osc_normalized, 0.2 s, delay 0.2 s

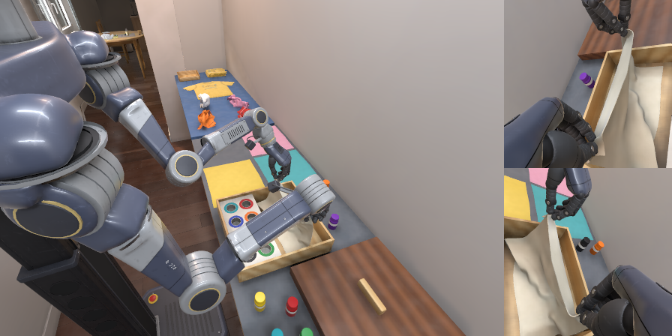R 545 -128 177, -2 -1 -100, 72 70 -2, 0, tips 13 46 123, 22 52 126, 1 51 126, -12 47 122, -27 49 110. L 552 93 166, -7 7 -100, -70 70 10, 0, tips 16 -46 123, 20 -61 125, 4 -55 125, -12 -52 122, -27 -54 109. Base. Camera 222 -503 750, 28 73 -63, 93 -37 -1

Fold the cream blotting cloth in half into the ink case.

[0.064, 0.000, -0.061, -0.019, 0.017, 0.001, 0.99, 0.000, 0.000, 0.000, 0.000, 0.000, 0.000, 0.000, 0.000, 0.000, 0.000, 0.000, 0.000, 0.000, 0.000, 0.000, 0.063, -0.003, -0.058, 0.014, 0.014, -0.001, 0.99, 0.000, 0.000, 0.000, 0.000, 0.000, 0.000, 0.000, 0.000, 0.000, 0.000, 0.000, 0.000, 0.000, 0.000, 0.000, 0.000, 0.000, 0.000]
